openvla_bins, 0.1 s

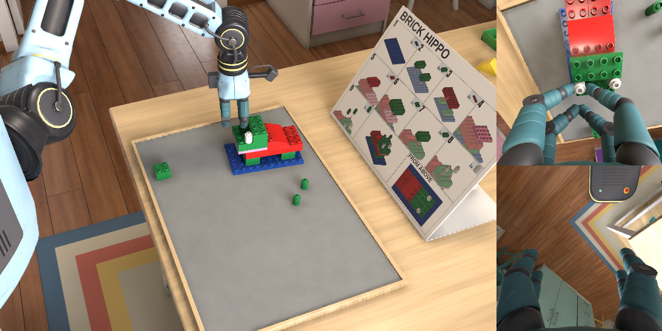R -168 378 424, 0 72 70, 33 -66 68, 112, tips 19 -66 131, 19 66 131, -19 66 131, -19 -66 131. L -31 -98 1263, 0 71 70, 11 70 -71, 9, tips 19 13 130, 19 -12 130, -19 -5 131, -19 4 131. Base. Camera 913, 0 -72 -70

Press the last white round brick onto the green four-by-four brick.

128 128 128 128 128 128 255 128 128 128 128 128 128 128 128 128 128 128 128 127 128 129 128 128 128 0 128 128 128 128 128 128 128 128 128 128 128 128 128 128 128
